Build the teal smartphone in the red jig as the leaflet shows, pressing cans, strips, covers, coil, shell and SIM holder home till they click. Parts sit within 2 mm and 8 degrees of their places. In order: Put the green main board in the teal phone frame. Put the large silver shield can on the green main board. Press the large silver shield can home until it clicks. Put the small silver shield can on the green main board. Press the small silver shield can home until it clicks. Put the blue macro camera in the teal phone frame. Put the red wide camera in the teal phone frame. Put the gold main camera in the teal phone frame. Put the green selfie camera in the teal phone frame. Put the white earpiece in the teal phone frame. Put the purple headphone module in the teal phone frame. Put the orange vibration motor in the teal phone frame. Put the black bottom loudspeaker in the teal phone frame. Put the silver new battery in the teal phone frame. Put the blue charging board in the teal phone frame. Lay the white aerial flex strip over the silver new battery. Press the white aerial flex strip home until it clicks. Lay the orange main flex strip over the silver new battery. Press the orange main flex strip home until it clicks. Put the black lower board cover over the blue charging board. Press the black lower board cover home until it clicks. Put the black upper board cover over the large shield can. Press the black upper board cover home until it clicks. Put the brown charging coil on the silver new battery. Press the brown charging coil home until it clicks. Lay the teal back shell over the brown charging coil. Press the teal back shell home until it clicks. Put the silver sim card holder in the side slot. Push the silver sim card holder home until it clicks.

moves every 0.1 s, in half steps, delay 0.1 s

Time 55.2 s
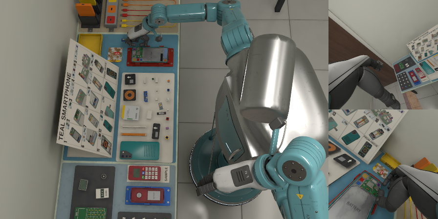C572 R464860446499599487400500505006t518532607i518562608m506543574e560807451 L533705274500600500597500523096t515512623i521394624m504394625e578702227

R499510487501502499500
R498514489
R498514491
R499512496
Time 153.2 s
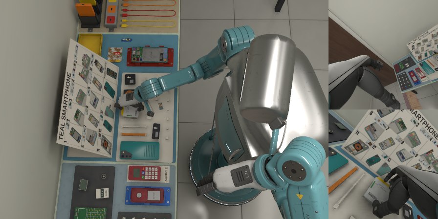C572 R457857371499600495400500509042t515508617i515585617m506545563e542833407 L533705274500600500597500523096t515512623i521394624m504394625e578702227

R525480575
R530484589500498500500
R531486596
R531490596499496499500
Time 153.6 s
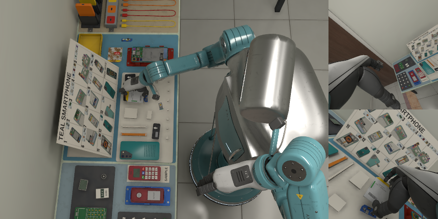C572 R463854389499600494400500508042t515508617i515585617m506545563e550830420 L533705274500600500597500523096t515512623i521394624m504394625e578702227

R531494596
R531496596500498500500
R532498598500498500500
R531500596500498500500
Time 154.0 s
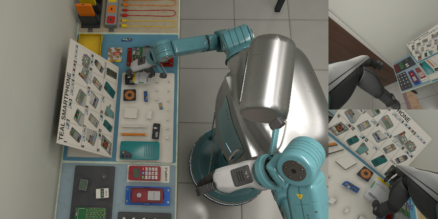C572 R470853410500600493400500506042t515508617i515585617m506545563e562823434 L533705274500600500597500523096t515512623i521394624m504394625e578702227

R528504591500498500500
R527508583500498500500
R523510573
R520514560
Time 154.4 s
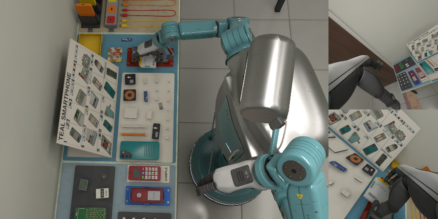C572 R476854428500600493400500504042t515508617i515585617m506545563e572816441 L533705274500600500597500523096t515512623i521394624m504394625e578702227

R515516546500500500500
R510516534
R505514520
R502510509
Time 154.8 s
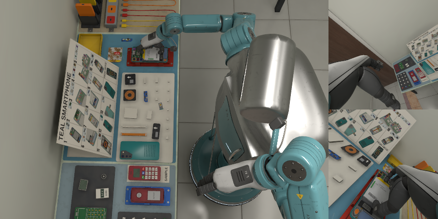C572 R479858436499600493400500504042t515508617i515585617m506545563e575814442 L533705274500600500597500523096t515512623i521394624m504394625e578702227

R501506501
hold
R501502499500498500500
hold
